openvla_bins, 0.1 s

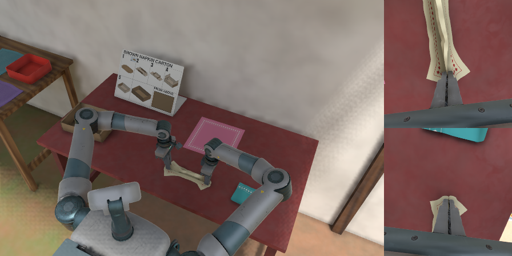R 75 264 1646, -8 69 72, -42 63 -65, 2. L -120 196 1709, 5 73 68, -42 64 -65, 2. Base. Camera 2158, 2 -71 -70

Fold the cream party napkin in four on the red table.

128 127 127 128 128 128 9 128 127 127 128 128 128 0 128 128 128
